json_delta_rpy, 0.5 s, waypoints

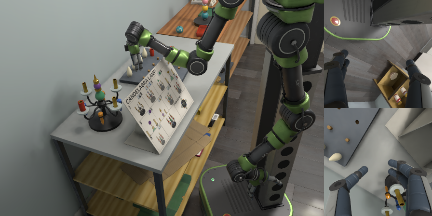R 515 -421 986, -1 1 -100, -21 98 1, 45, tips 0 -32 145, 12 31 146, -12 31 146. L 20 222 594, -39 0 -92, -92 0 39, 126, tips 0 75 145, 12 -74 147, -12 -74 147. Base. Camera 559 1006 1810, -9 -78 -62, -98 17 -7

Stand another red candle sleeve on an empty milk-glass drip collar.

{"right": {"position": {"x": -163.4, "y": -132.4, "z": -57.2}, "rotation": {"roll": -0.6, "pitch": -0.2, "yaw": -22.0}, "thumb": {"thumb_x": 0.0, "thumb_y": -0.1, "thumb_z": 0.0}, "index": {"index_x": 0.0, "index_y": -0.2, "index_z": -0.1}, "middle": {"middle_x": 0.0, "middle_y": 0.1, "middle_z": -0.1}}, "base": {"forward": 0.1, "left": 0.1, "turn_left": 0.0}}
